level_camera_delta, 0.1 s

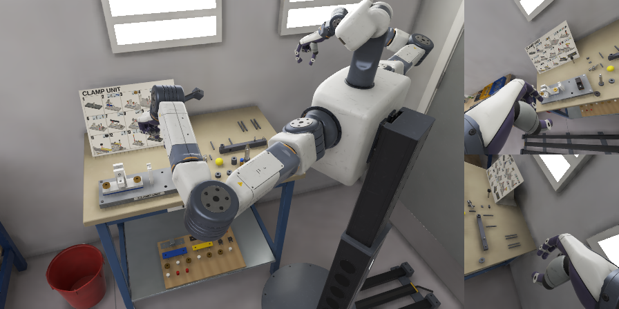R 332 630 1427, 0 100 1, -85 0 53, 36, tips 15 21 124, 24 72 125, 6 72 125, -10 40 66, -22 39 59. L -205 627 833, 0 100 0, 61 0 -79, 27, tips 15 -18 125, 15 -76 126, 6 -43 76, -10 -40 66, -22 -39 60. Base. Camera 1015, 1 63 77, 100 -2 0

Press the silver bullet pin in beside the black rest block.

R500500500500500500501t500499500m500500500l500500500 L500500499500500500541t500524500i505476500m497465546r500500500l500500500 B500500500
